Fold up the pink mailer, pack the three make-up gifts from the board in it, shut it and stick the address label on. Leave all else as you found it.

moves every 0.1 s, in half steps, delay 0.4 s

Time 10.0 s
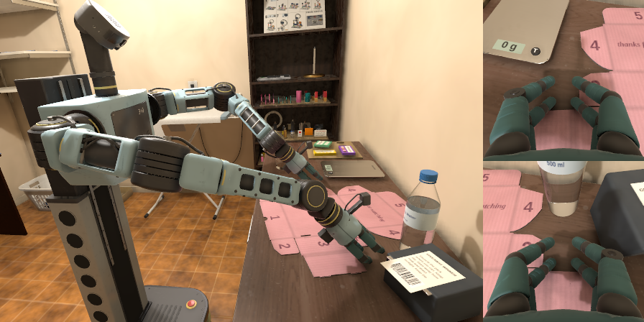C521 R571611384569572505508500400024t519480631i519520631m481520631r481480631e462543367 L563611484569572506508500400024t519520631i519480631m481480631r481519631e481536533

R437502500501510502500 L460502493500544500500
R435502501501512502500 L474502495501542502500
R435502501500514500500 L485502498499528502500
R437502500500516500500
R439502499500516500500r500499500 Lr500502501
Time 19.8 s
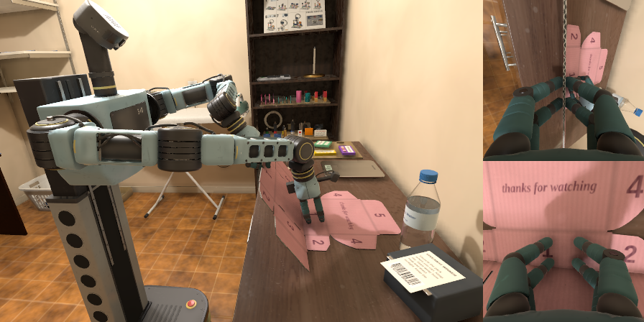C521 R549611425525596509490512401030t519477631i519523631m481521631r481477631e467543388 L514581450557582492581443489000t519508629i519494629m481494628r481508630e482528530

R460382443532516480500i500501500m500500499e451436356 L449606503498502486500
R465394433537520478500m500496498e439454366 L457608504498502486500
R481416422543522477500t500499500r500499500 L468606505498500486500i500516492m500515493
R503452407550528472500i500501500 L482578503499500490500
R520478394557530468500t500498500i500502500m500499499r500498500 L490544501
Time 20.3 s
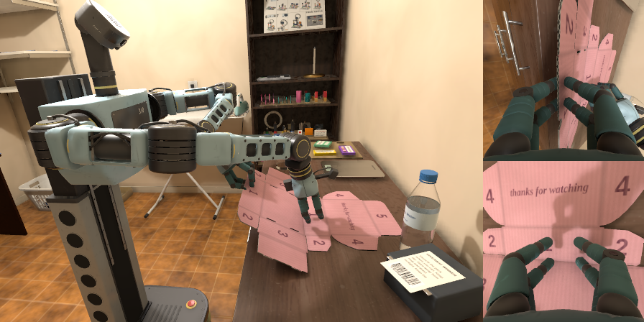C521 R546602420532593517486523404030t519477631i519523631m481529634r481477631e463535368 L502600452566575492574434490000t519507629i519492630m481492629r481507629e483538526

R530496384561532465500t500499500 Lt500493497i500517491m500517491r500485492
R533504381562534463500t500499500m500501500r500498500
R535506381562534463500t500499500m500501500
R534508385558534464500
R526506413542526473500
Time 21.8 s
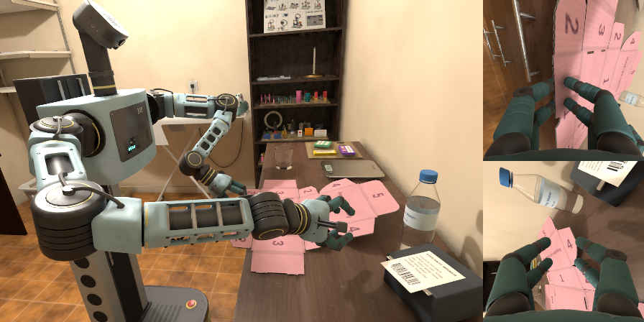C521 R553590381578542546481586453035t519474631i519525631m481525631r481474631e437551338 L497615452573568491567426491001t519508629i519491630m481491630r481508629e484547522

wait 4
L498498501500500500500
hold
hold
hold
L498498501500500500500
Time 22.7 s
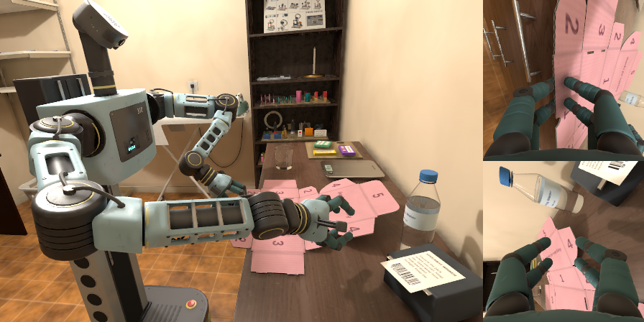C521 R553590381578542546481586453035t519474631i519525631m481525631r481474631e437551338 L497615452573568491567426491000t519508629i519491630m481491630r481508629e484547522

hold
hold
hold
Li500518489m500517490r500486494
R499498502 L499498502500500500500
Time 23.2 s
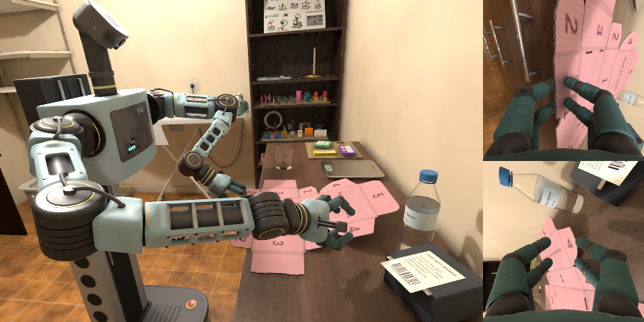C521 R553590381578542546481586453035t519474631i519525631m481525631r481474631e437551338 L497615452575566491565425492000t519508629i519492630m481492630r481508629e484547521

hold
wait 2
Lt500494498i500516491m500515492r500487495
Lt500497499i500507497m500507497r500494498
Lt500501500i500499500m500499500r500501500
Lt500503500i500498500m500497500r500503500
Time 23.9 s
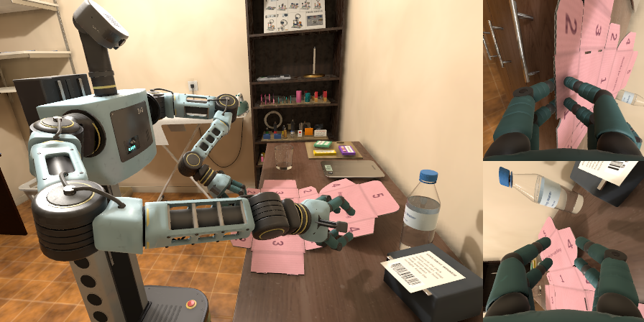C521 R553590381578542546481586453035t519474631i519525631m481525631r481474631e437551338 L497614452575565491565424492000t519508629i519492630m481492629r481508629e484547521

Lt500505500i500496499m500496499r500505500
L498500501t500507501i500494500m500495500r500507501
Lt500509502i500493500m500494501r500509502
L498500501t500506502
Lt500503501r500504501
hold
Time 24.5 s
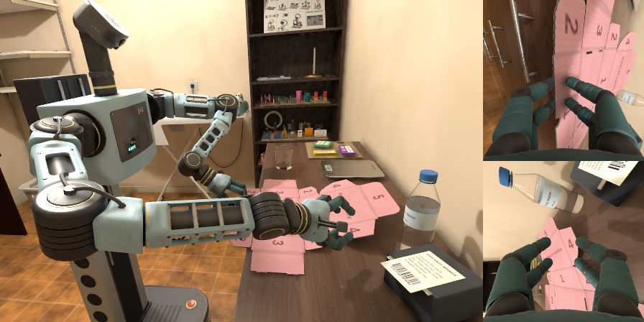C521 R553590381578542546481586453035t519474631i519525631m481525631r481474631e437551338 L497615452575566491565425491009t519512629i519487630m481487630r481512629e484547521

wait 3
L499500502
hold
hold
L464506507500502508500
L436508509501502516500
L430490502501502516500t500496499i500505499m500506499r500495499
R501500502 L449462490t500496500i500503500m500504500r500496500
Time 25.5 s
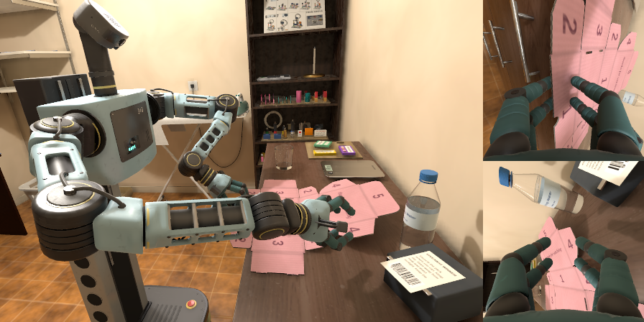C521 R553590381578542546481586453035t519474631i519525631m481525631r481474631e437551338 L497615452575566491565425491020t519518631i519482631m481483631r481518631e484547521

R514518506 L487436477t500496500i500504500m500504500
R533536511 L523428466t500497501i500503501m500504501r500497501e507460489
R546550513 L559450459502500506500t500496501i500503501r500496501e506460492
R551556516 L580482455502500512500t500496500i500504500m500504500r500496500
R551560516 L590506452501500516500t500494500i500505500m500505500r500495500
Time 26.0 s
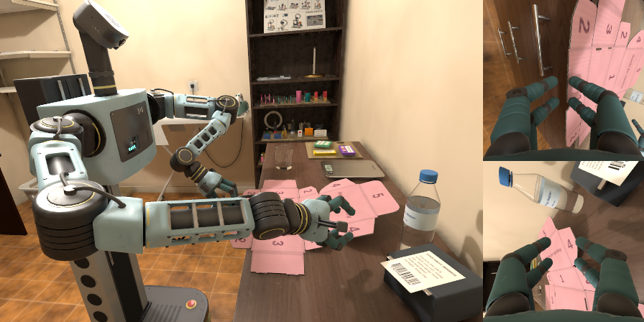C521 R554590382578542546481586453035t519474631i519525631m481525631r481474631e437552339 L487611451569572490571430490014t519514631i519485630m481486631r481515630e484547520

R549556517 L592518452501500516500t500494500i500505500m500506500r500495500
R533542513 L584532458t500495500i500504500m500505500r500495500
L570542469t500496500i500505500m500504500r500495500
L545542482t500498499i500501499m500502499r500498499
L520534492t500495498i500507497m500508497r500493497
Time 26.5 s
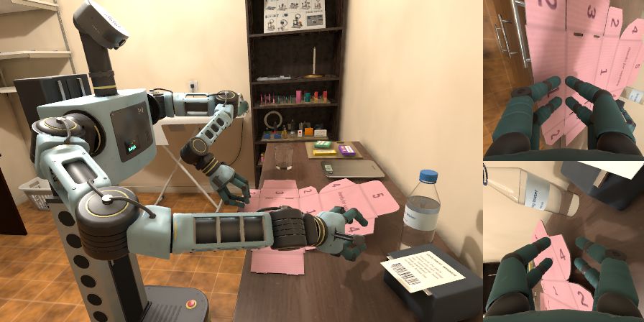C521 R564601384578542547481586453035t519474631i519525631m481525631r481474631e446561350 L502607442563577492576436490001t519508631i519490631m481492631r481509631e485543518

L506528500i500506497m500507497
L501528502i500504499
hold
Lt500495498i500501500m500502499r500493497
L505520503i500499501
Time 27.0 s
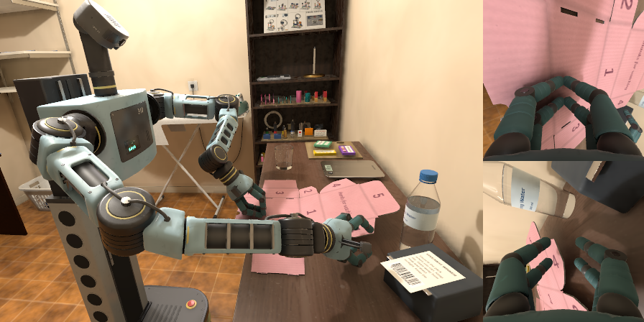C521 R566604385578542546481586453035t519474631i519525631m481525631r481474631e449563354 L511613437561578492578438489000t519506632i519495629m481496631r481508631e484546514

Li500498501
Lt500494497m500499500
Lr500492496
Lt500495498i500496502r500492497
R502500499 Lt500495498i500496502m500498501
R504502499 Lr500493497
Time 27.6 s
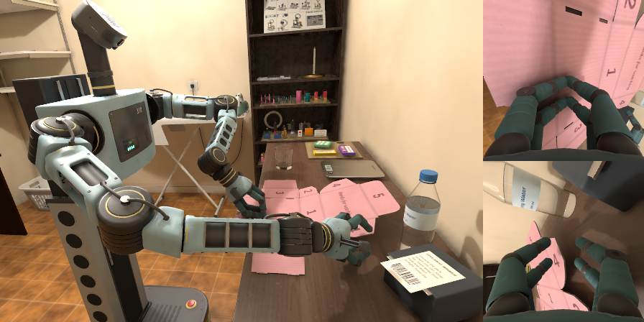C521 R566604385578542546481586453035t519474631i519525631m481525631r481474631e449563354 L510614438562578492578438489000t519509632i519498627m481500628r481511632e484547514

Lt500495498i500495502
Lm500497501
Lt500496498r500493497
hold
Lr500494497
Li500494503m500496502
R504500520 L505516503
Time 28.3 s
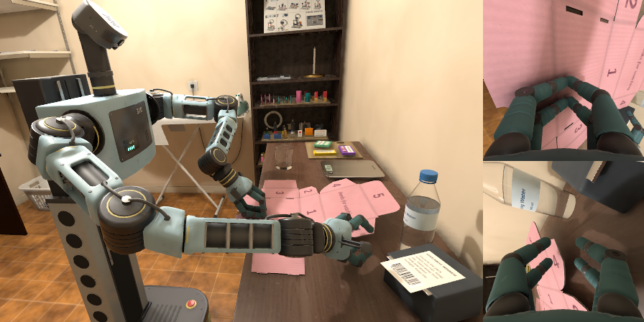C521 R566605385578542546481586453035t519474631i519525631m481525631r481474631e449564355 L511615438561578492578438489000t519509632i519499625m481500626r481511632e484547514

R510502553 L505518503
R512498582 L507520502t500497499r500494498
R512490595498498501500 L507524502
R499472582487486491500 L507524502i500493504m500495503
R483450561468464476500 Lt500492497i500499503m500501501r500488495
R460436539450438459500t500499500i500501500m500501500r500499500 Li500497504m500499502r500489496
R439428525435418444500 Li500497504m500499503
